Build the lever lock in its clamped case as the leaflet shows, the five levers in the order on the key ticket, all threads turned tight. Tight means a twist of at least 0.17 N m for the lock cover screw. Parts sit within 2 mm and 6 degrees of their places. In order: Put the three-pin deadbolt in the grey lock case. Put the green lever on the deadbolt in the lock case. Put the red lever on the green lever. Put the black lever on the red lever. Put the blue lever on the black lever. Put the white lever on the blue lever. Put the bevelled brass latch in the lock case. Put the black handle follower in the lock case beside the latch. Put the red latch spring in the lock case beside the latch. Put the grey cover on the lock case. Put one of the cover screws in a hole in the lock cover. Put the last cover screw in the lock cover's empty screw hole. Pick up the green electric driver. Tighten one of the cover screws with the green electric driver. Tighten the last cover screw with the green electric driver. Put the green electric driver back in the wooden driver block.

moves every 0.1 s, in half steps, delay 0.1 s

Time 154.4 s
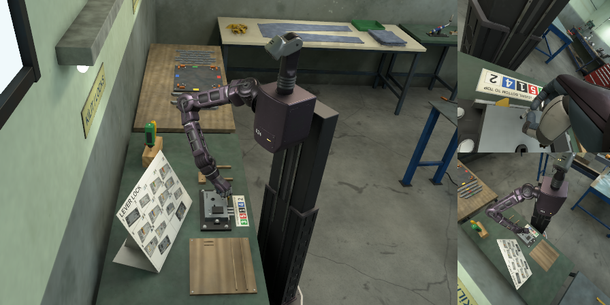C536 R516805594505600501590496456000t515528591i515546592m506537557r491535551l482534546e473715643

R498500496502500486500
R503500497501500493500
hold
hold
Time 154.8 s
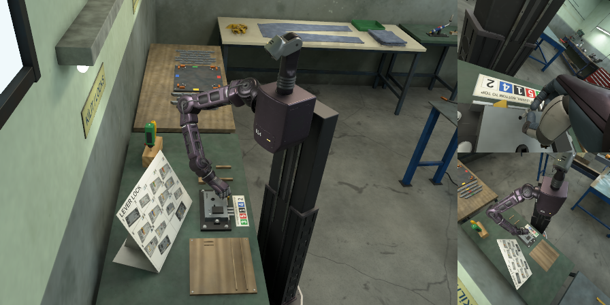C536 R516805593516599503589487456000t515528591i515546592m506537557r491535551l482534546e473716642

hold
R500504500
R499508501
hold
R501506499
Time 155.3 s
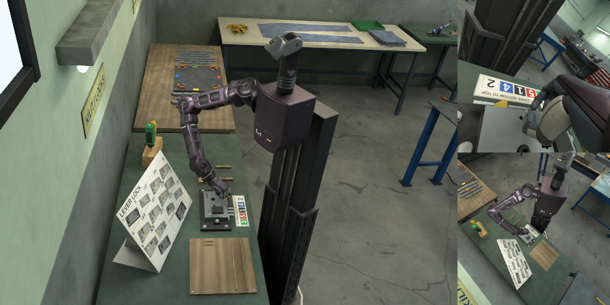C536 R516805593516599503589487456000t515528591i515546592m506537557r491535551l482534546e474717642

hold
R504504498
R504502498t499503499i501496498
R503504497
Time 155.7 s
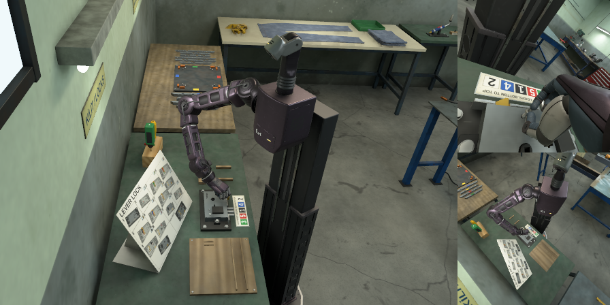C536 R516806593516599503589487456000t515528591i515546592m506537557r491535551l482534546e474717641

R501502499
hold
hold
R501500499
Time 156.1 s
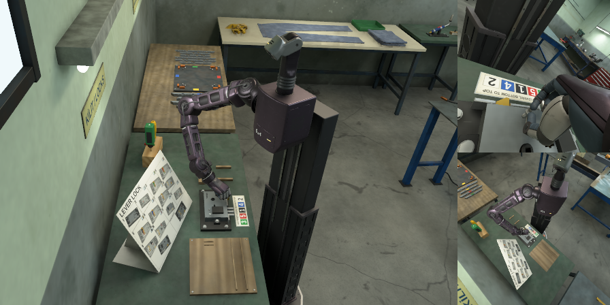C536 R516807593516599503589487456000t514528591i516546592m506537557r491535551l482534546e474718641

R501504499
R500508500
R500508500
R501506499
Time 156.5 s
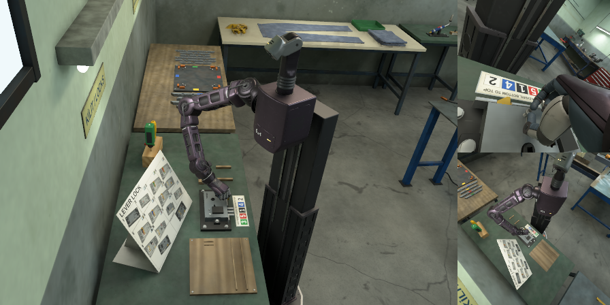C536 R516808593516599503589487456000t514528591i516546592m506537557r491535551l482534546e474718641

hold
hold
hold
Rt500502499i500498499
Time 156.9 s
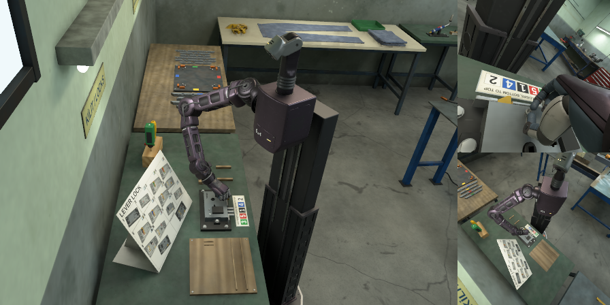C536 R516808593516599503589487456000t514528591i516545592m506537557r491535551l482534546e474719641

Rt500501500i500499500
Rt500499500i500501500
Rt500496500i500503499
Rt500494500i500506500
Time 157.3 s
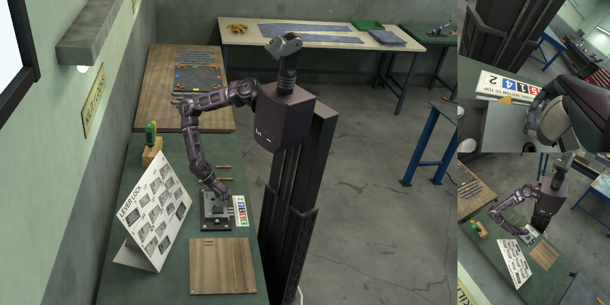C536 R516808593516599503589487456002t514527591i516547592m506537557r491535551l482534546e474719641

Rt500496500i499509500m500500502r500500502l500500501
Ri499506500m500500504r500499503
Rm500500504r500498503l500500501
R501498499t501501499r500499503l500500501
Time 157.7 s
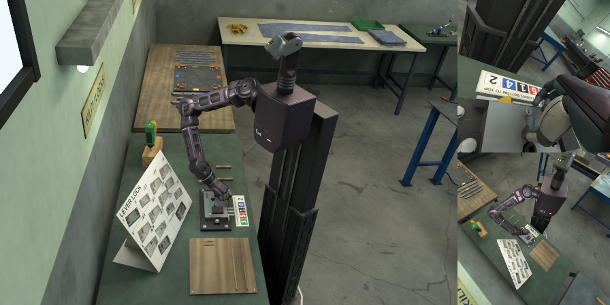C536 R516808593516599503589487456010t514523591i515554592m506537560r491534553l481534547e474719641

R501486499m500500502l500500501
R501470499l500500501
R501454499l501500501
R501450499
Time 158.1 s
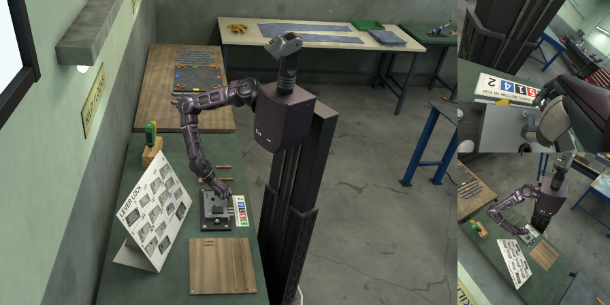C536 R516804593516599503589487456009t515524590i515555592m506537562r491534555l481534548e473716642

R501464499l501500501
hold
hold
Rl500499501
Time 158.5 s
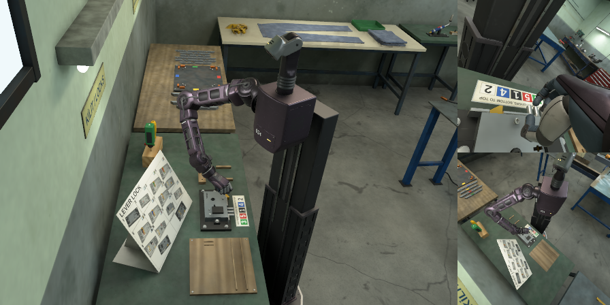C536 R516799593516599503589487456009t515524590i515555592m506537562r491534555l482534549e473713644

hold
B498500502
B492499508
B483497518
B473495528
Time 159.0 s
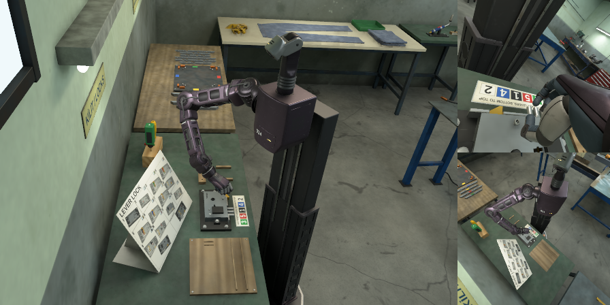C536 R517799593516599503590487458009t515524590i515555592m506537562r491534555l482533550e473713644

B465494537
B457493544
B450491552
B443489559
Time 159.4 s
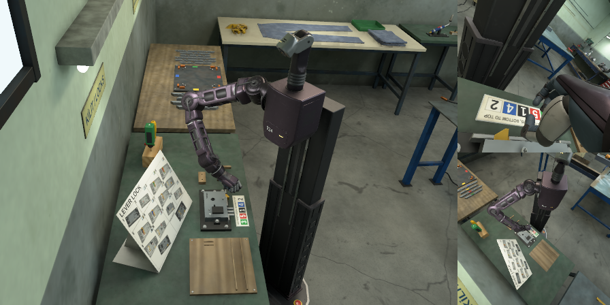C536 R528799598515599505594487468009t515524590i515555592m506537562r491534555l482533550e478713644

B438487565
B434486570
B432486572
B430486573
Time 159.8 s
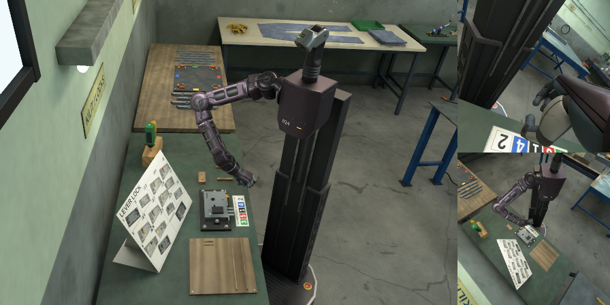C536 R545799609514599507598487486009t515524590i515555592m506537562r491534555l482533550e487713644

B429485574
B431485573
B434486570
B437487567
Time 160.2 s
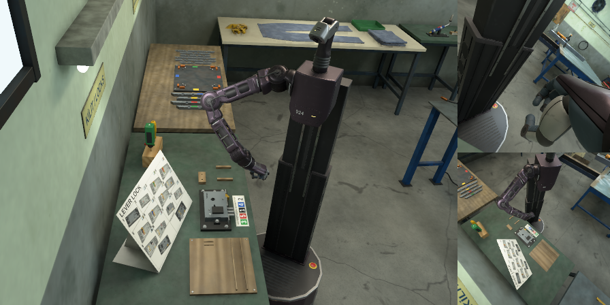C536 R561799624512599510599487507009t515524590i515555592m506537562r491534555l482533550e497713646

B440488562
B445489557
B453491549
B461493542
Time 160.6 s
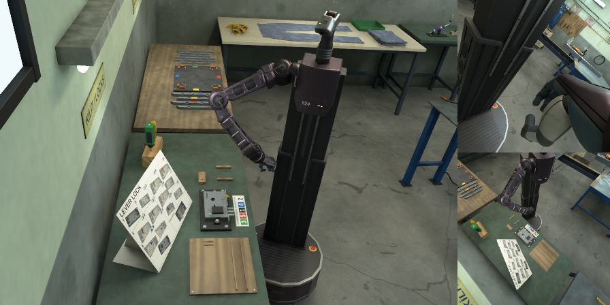C536 R571799640510599512596487523009t515524590i515555592m506537562r491534555l482533550e505713650

B469495533
B478497523
B487498514
hold
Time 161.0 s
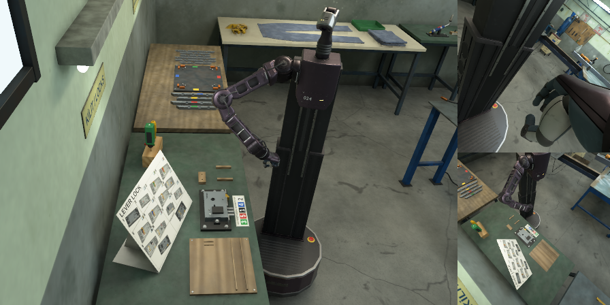C536 R575799648509599513594487532009t515524590i515555592m506537562r491534555l482533550e509713653

hold
hold
hold
hold
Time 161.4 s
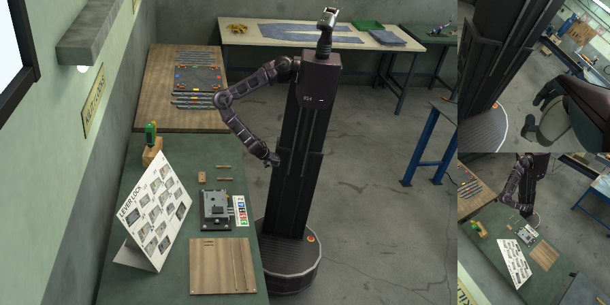C536 R575799647509599513594487532009t515524590i515555592m506537562r491534555l482533550e509713653

hold
Rt500499501i500501500
Rt500496505i499506507m499500507r500500502l500500501
Rt500485513i500518513m499505523r500500517l501497508
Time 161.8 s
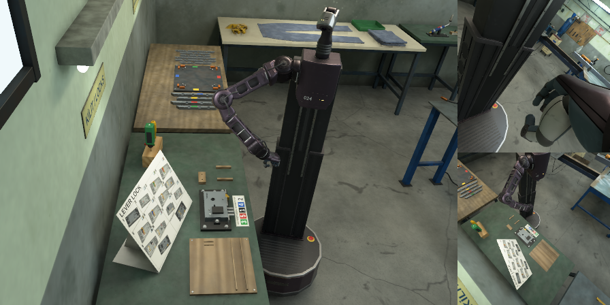C536 R575799647509599513594487532010t515524591i515555592m506537563r491534555l482533550e509713653

Rt499475513i501528511m498532539r498517540l500504528
Rt500473508i503526504m500551534r497545544l497529540
Rt499480501i502512500m500547519r498555528l492553527
Rt499490499r500540507l494547509
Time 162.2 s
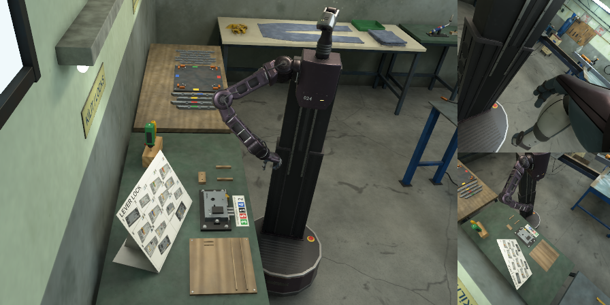C536 R575799647509599513594487532070t514497605i516586605m505573605r489560602l480546587e509713653

Rt498495499i501502500m499510500l498526497
Rm499504500r500506498l501510496
Rl500505497
Rt500503501i500497501m500498500r500498500l500499500
R489486498499506501500t500509501i500487501m500488499r500488500l500495502
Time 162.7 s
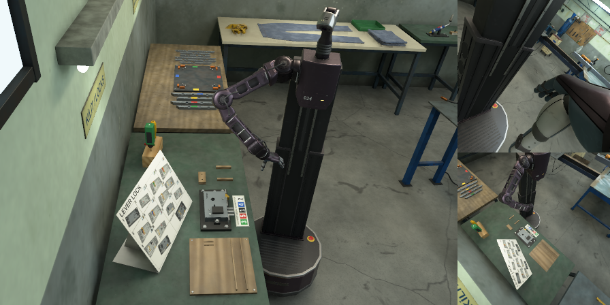C536 R575799647509599513594487532081t513490603i518589604m503590606r489589602l477585587e509713653

R468470493495514503500m500488500l500495502
R443446489490526508500i500495500m500495500r500495500l500497501
R423430487488534511500t500504500i500499500m500497500r500498500
R409416485486538512500i500498500m500499500
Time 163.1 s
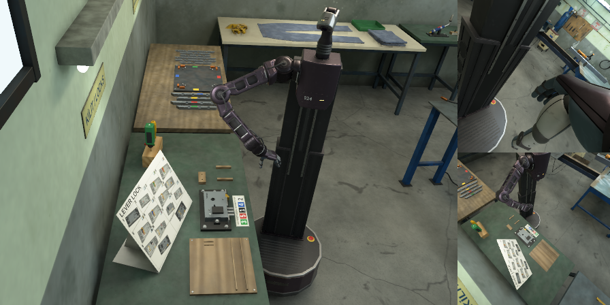C536 R570794646508599509596490525067t513498604i518577605m504579605r489579602l478576591e505707659

R401412484484542512500t500501500i500499500m500499500l499503499
R403410483484542512500t500504500i500499500m500499500r500499500
R401410481485544514500t500501500
R401412481486544512500
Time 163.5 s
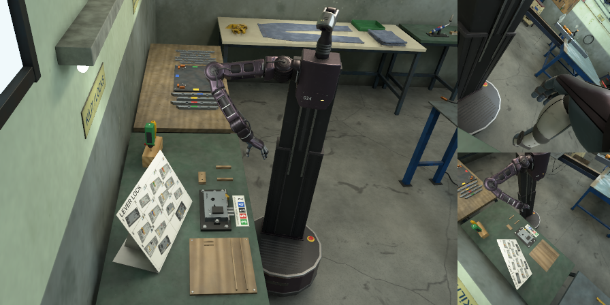C536 R551778643501600498600499499064t513501605i518577605m504578605r489578602l477576591e499690681

R397412483485546514500
R395422491484550512500e533454610
R391436502482556514500e539462603
R389456516482562511500e543472593
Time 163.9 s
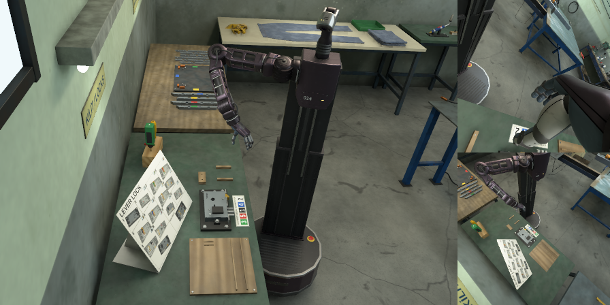C536 R529760640490599488593505465063t513502605i518576605m504577605r489577602l477577591e505678707

R388472526482566511500e544478580
R393484533482566511500e543486571
R394490534482568511500e542496562
R397492534482568511500e537498552
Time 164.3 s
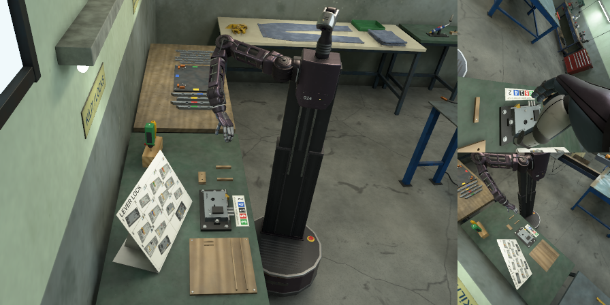C536 R510755644479596484574505432063t513502605i518576605m504577605r489577602l477577591e511674718

R398494535482568511500
R401494535484566509500
R408498533485566505500
R414500530483568501500
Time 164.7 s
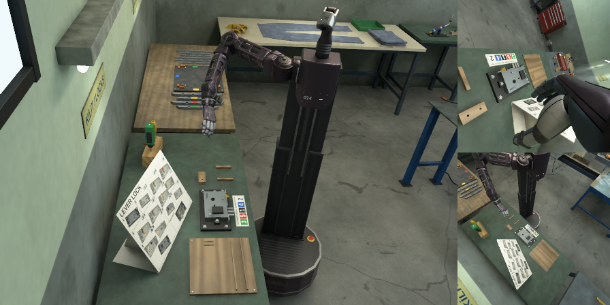C536 R490754651466593485537499407063t513502605i518576605m504577605r489577602l477577591e518674726

R421502528481568497500
R428502526481568494500
R435502525483566492500
R438504525481566491500
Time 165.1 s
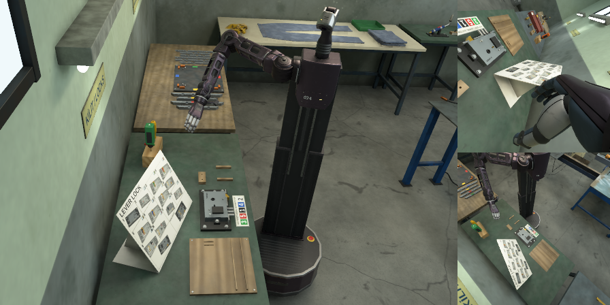C536 R474754658462592491493487401063t513502605i518576605m504577605r489577602l477577591e517671726

R440506522480566490500
R442506523481566488500e478494467
R442506523482564487500e475494462
R436506520484566485500e474496457
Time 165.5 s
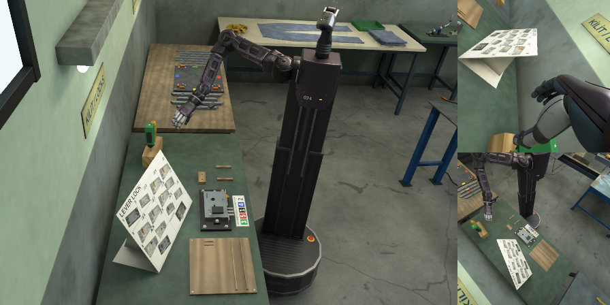C536 R460755664467594495446477419063t513502605i518576605m504577605r489577602l477577591e513668719

R429506519485566484500e470498449
R420508517488566481500e465496434
R412508515490564478500
R416508510493558478500
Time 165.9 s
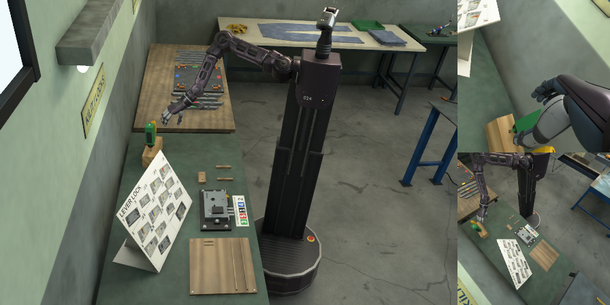C536 R448757668475597498418478447063t513502605i518576605m504577605r489577602l477577591e509668711

R430508507496548480500
R439508505496540483500e475516426
R446506506498536485500e480524436
R455504505497530489500
